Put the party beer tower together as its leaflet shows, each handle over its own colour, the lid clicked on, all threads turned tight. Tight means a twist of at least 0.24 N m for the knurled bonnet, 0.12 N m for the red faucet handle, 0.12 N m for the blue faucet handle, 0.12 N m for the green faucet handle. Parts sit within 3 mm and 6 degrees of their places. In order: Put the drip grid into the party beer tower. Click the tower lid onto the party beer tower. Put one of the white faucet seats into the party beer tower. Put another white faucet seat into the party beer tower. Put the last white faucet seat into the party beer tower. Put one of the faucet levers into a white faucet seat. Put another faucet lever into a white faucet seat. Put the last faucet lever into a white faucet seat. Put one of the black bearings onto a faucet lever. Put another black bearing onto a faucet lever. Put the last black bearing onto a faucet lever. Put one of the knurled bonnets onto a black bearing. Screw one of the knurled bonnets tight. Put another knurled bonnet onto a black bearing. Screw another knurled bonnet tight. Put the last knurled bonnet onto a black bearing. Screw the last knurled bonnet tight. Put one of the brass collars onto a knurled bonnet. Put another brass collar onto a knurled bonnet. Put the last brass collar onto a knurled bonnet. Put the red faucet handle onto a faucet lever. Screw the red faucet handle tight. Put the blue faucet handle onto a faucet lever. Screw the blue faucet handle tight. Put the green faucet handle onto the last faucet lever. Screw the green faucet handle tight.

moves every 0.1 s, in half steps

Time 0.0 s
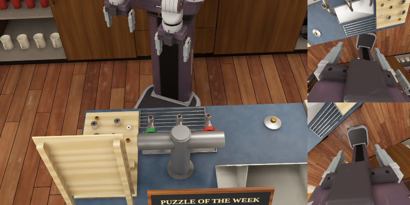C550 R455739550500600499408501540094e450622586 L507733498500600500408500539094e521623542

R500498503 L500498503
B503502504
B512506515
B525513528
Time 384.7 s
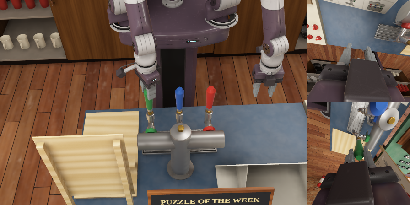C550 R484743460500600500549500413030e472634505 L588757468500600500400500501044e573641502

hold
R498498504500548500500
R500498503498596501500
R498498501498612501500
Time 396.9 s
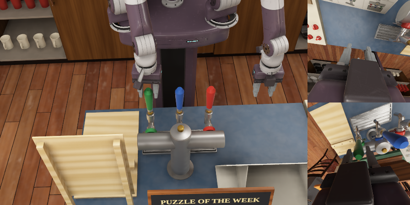C550 R484744460500600500600500492042e472634505 L588757468500600500400500501044e573641502

R498498501500496500460
R497498502500500500469
hold
hold
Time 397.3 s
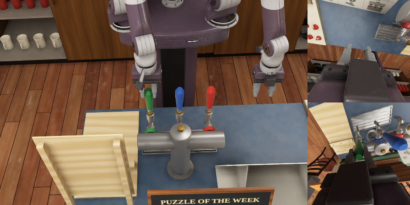C550 R484743460500600500600500494030e472634505 L588757468500600500400500501044e573641502

hold
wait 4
R497498502500550500500
R497498502498600501500
R498498504500616503500
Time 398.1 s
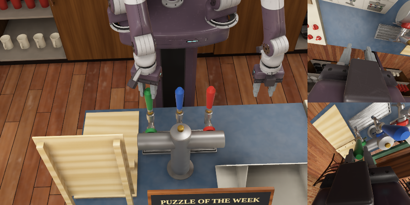C550 R484743460501600500591499458030e472634505 L588757468500600500400500501044e573641502

R498498504501616502500
R498498504501616502500
R500498503501616502500
R500498503500618500500
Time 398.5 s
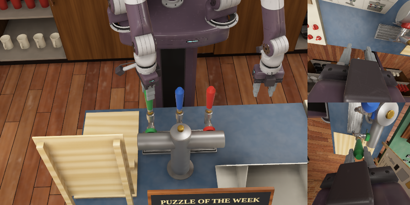C550 R484744460500600500526500403030e472634505 L588757468500600500400500501044e573641502

R498498501500618500500
R498498501500616500500
R498498501500616500500
R500500503498618501500
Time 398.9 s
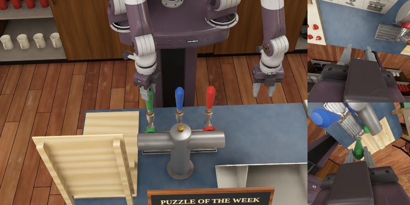C550 R484744460500600500441500419030e472634505 L588757468500600500400500501044e573641502

R500500503498618501500
R498498501500616500500
R498498501500616500500
R498498501498616501500
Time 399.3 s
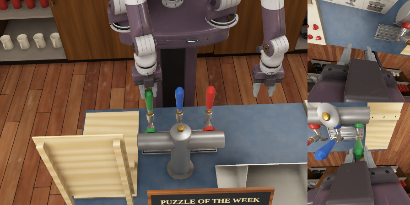C550 R484744460500600500400500495030e472635504 L588757468500600500400500501044e573641502

R498498504498616501500
R498500504498616501500
R497500502498618501500
R498500501500618500500
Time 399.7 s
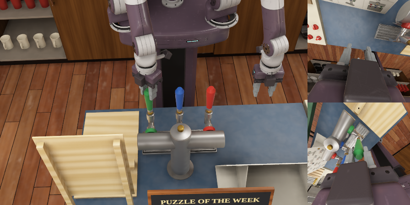C550 R484744460500600500433500574030e472634505 L588757468500600500400500501044e573641502

R498498501500616500500
R498498501498618501500
R498498504498618501500
R498498504498616501500
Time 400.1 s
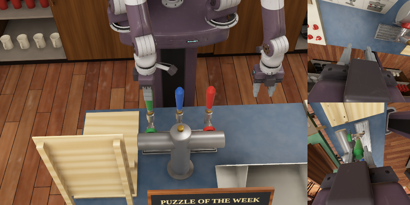C550 R484744460500600500516500599030e472635505 L588757468500600500400500501044e573641502

R500498503498616501500
R498498501498616501500
R498498501498610501500
R498498501498570501500
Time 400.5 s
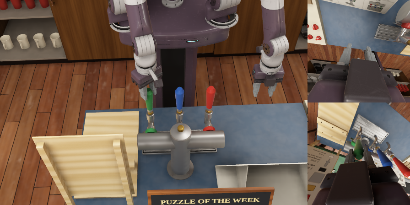C550 R484744460500600500585500552030e472635505 L588757468500600500400500501044e573641502

R498498501498524501512
hold
R497498502500500500500
hold
